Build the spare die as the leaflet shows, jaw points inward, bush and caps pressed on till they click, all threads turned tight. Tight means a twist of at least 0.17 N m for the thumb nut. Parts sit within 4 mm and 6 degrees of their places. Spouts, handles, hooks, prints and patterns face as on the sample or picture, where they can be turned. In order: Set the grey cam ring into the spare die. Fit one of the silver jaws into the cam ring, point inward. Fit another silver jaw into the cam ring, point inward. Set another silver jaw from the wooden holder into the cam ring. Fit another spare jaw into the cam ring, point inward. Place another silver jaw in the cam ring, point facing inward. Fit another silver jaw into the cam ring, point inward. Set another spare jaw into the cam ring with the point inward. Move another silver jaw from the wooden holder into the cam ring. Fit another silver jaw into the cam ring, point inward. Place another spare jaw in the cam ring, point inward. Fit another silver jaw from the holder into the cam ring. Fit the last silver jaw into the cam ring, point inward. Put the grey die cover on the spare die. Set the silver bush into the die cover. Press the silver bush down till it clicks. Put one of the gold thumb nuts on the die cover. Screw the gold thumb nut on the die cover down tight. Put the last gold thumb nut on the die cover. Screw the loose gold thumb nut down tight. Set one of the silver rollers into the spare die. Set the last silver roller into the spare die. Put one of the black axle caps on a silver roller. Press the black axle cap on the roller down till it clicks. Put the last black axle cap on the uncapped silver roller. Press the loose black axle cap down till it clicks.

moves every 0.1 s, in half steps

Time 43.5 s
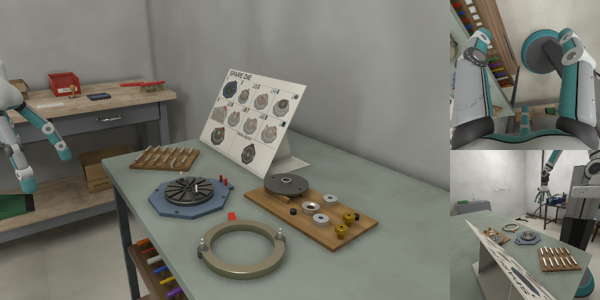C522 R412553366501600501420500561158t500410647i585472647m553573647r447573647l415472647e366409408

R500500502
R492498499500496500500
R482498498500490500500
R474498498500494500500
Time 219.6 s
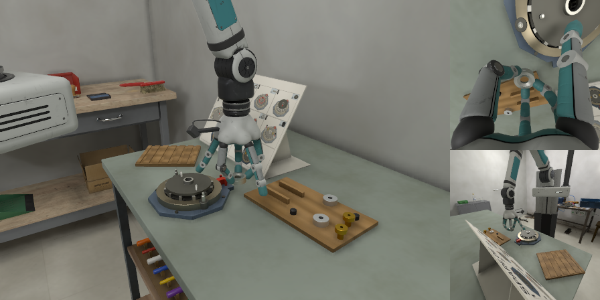C522 R500589430500600500565500576031t500476646i595469643m513518646r486520646l408470644e463436401

R397498531
R397498531l501501500
R401500530l503501501
R418502525
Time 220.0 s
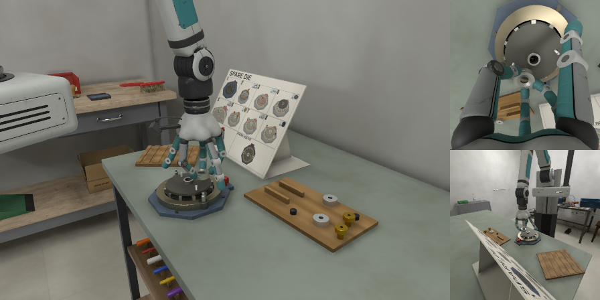C522 R479589437500600500565500576031t500476646i595469643m513518646r486520646l410471645e452432408

R436504517
R465502507
R490500501
hold
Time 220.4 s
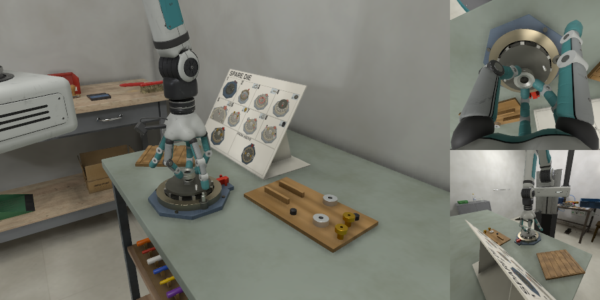C522 R472590440500600500565500576031t500476646i595469643m513518646r486520646l411471645e448432411

hold
hold
hold
R500498496
R502498496
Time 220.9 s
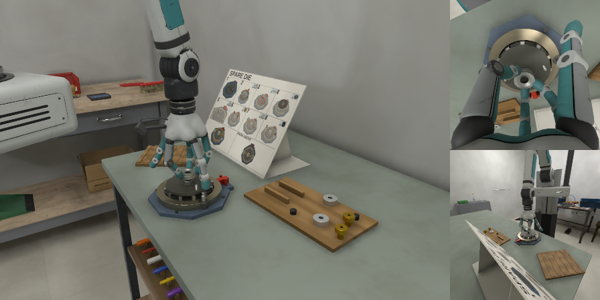C522 R472590439500600500565500576031t500476646i595469643m513518646r486520646l411471645e449432411

R502498496
hold
hold
hold
R498504498m489483489r511478487
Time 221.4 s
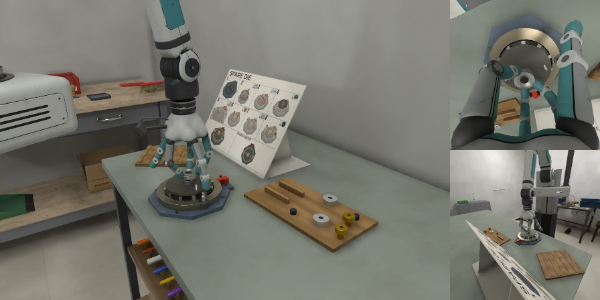C522 R473590439500600500565500576031t500476646i595469643m513518646r486520646l411471645e449432411

R498510498502500502500
R500512498
R502510498
R500508498
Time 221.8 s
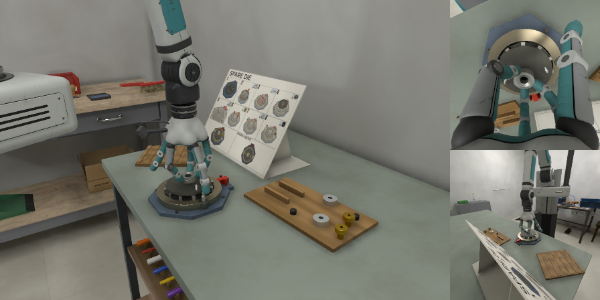C522 R473592439499600501565500576031t500476646i595469643m512518645r485519646l411471645e450434412

R500512498
Rm491484490r513480487
R500510498
hold
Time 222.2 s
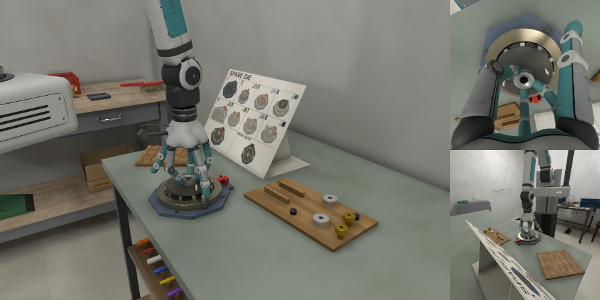C522 R473594439499600501565500576031t500475646i595469643m512518645r485518646l411471645e451435413

hold
Rt500519489i504499498m493488493r510485491
Rt500507497i501500499m498496498r503494497
Rt500499500i499500500m499500500r499500500
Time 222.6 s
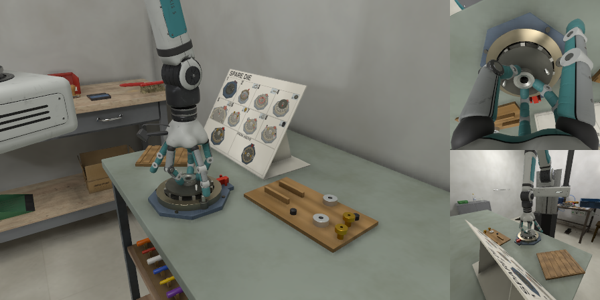C522 R473594439499600501565500576032t500475646i596469643m513519645r485519646l411471645e451435413

Ri499500501m500500499
Rt500499500i497501502m500500499r499500500
hold
Rt500497500i502499499m502503500r498503500l496499498
Ri504499498
